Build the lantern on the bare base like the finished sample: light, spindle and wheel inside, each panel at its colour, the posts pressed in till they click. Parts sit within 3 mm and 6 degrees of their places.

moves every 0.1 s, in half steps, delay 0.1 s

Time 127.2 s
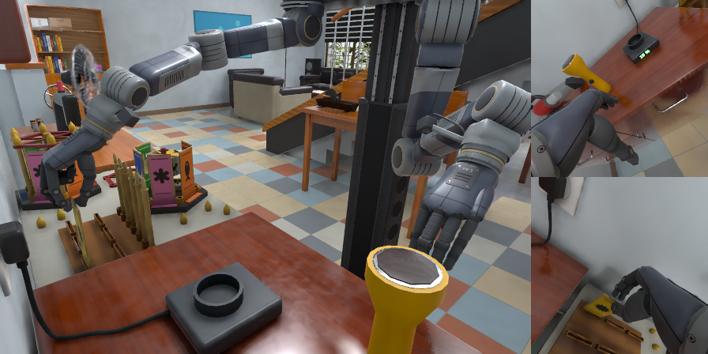C521 R410568387495600495423493437007t515536625i524557626m506558625r490541566l479539560e462500477 L567570359500600500577500564096t515512623i521394624m504394625r487393622l472396602e591559439

R503504503t500505500i500494500m500495500
R503500503i500496499m500495500
Rt501504499i499496499m500499500
Rt501510496i498495498m500497498r500500498l500500499
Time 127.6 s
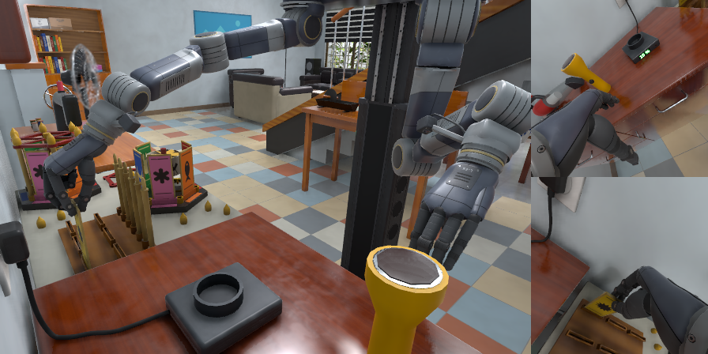C521 R410569387494600495423493437001t515537625i525553626m506554626r490541566l479539560e462501477 L567570359500600500577500564096t515512623i521394624m504394625r487393622l472396602e591559439

Rt502516494i498493497m499496497r500500497l501500497
Rt502516494i498491497m499494497
R503496503m499494497r500500497l501501497
R503486503i497491497r500500497l501500497
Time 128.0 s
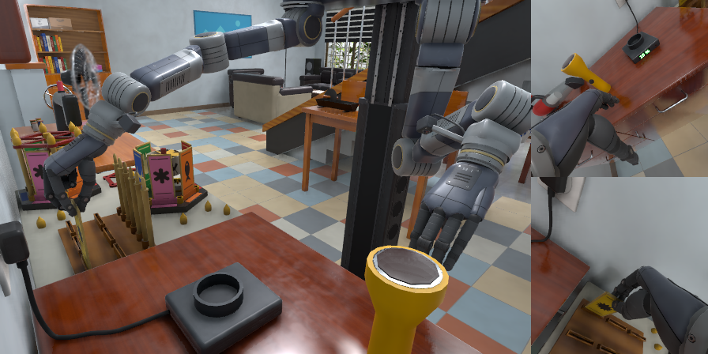C521 R410569387495600495423493437000t515539624i525553626m506554625r490540563l479539557e462501477 L567570359500600500577500564096t515512623i521394624m504394625r487393622l472396602e591559439

R500472503i497491496
R498462509r500500497l500500498
R497460516500498500500
R487458537500496500500r499500497l500500498e473474538
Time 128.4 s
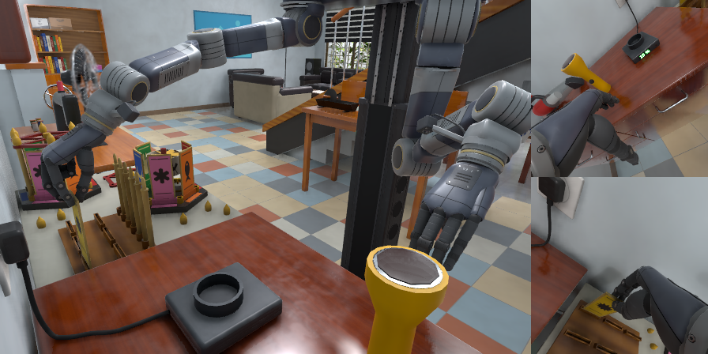C521 R409562388494600495423493436000t514539624i524553626m506554625r491540560l479539554e459497480 L567570359500600500577500564096t515512623i521394624m504394625r487393622l472396602e591559439

R478458560500494500500
R468462581501490498500r500501498l500501498
R465468591501484498500
R465472597498478499500e477498596
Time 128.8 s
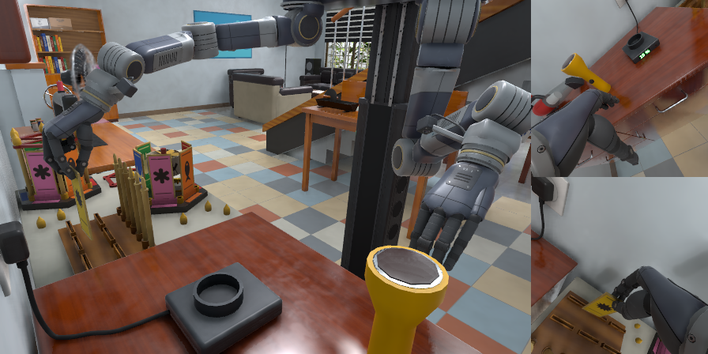C521 R402554404495600496429493430000t514539624i524553626m506554625r490541557l479540552e452493498 L567570359500600500577500564096t515512623i521394624m504394625r487393622l472396602e591559439

R467476598498474499500i498492497r499501499l500501499e487504596
R469482599500474500500e494512587
R471486599500476500500e499514578
R471488599500476500500r500501499l500501500e508518575
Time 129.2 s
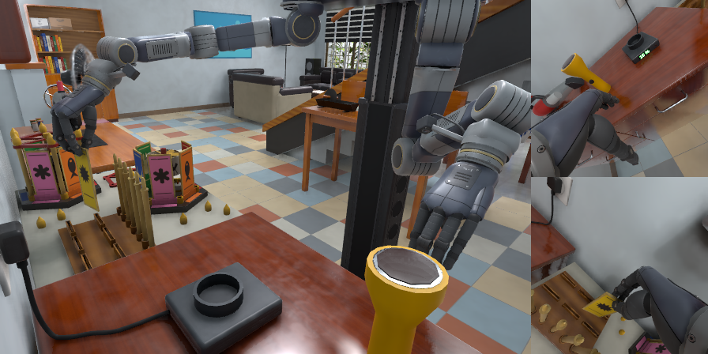C521 R395550426496600494443493418000t514539624i524553626m506554625r490542557l478541551e450495519 L566570359500600500577500564096t515512623i521394624m504394625r487393622l472396602e591559439

R473490600500474500500e510522563
R476494603500474500500e512520557
R477494604500474500500
R482496602500474500500
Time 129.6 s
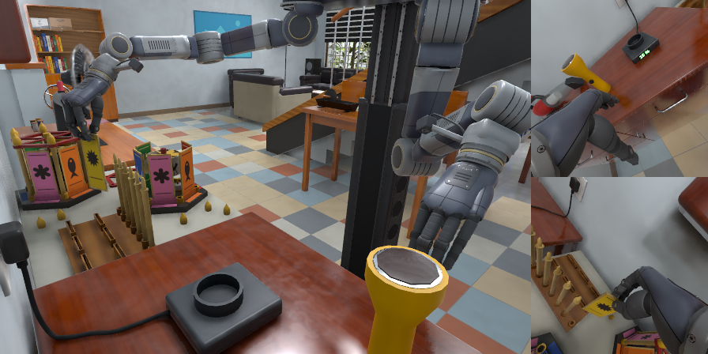C521 R389548449497600493460492409000t514539624i524553626m506554625r490542556l478542551e453499533 L566570359500600500577500564096t515512623i521394624m504394625r487393622l472396602e591559439

R486500603502474501500
R490504604502474501500
R496506604500474500500e511502530
R504508603500474500500
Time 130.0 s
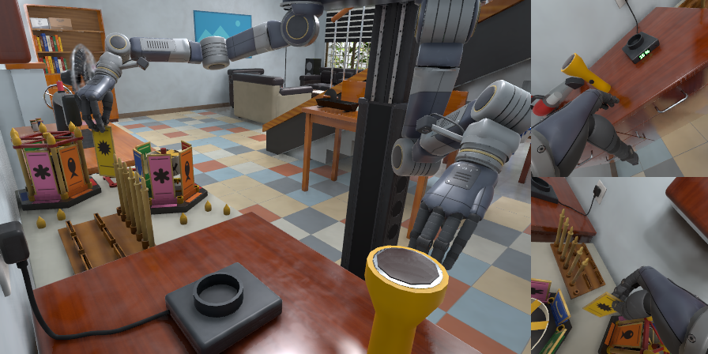C521 R387550472498600492479492403000t514539624i524553626m506554625r490542556l478542551e456502541 L566570359500600500577500564096t515512623i521394624m504394625r487393622l472396602e591559438

R513510603502476501500
R527516599501476498500
R542518590501474498500
R558522570500476500500e532516548
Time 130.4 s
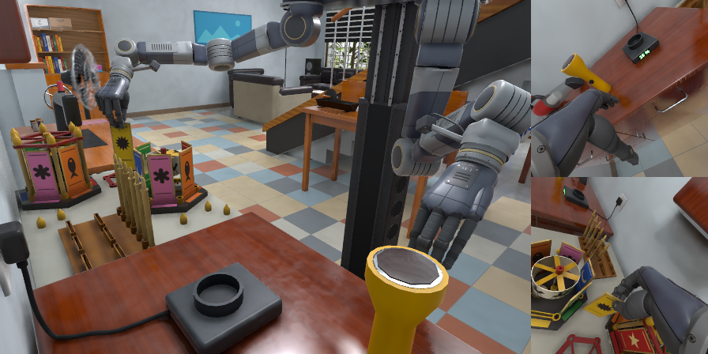C521 R392553494500600492498492400000t514539624i524553626m506554625r490542556l478542551e461505550 L566570360500600500577500564096t515512623i521394624m504394625r487393622l472396602e591559438

R572524551500478500500e541520553
R585524530500480500500e544526550
R589522510501484498500
R579518493501490498500
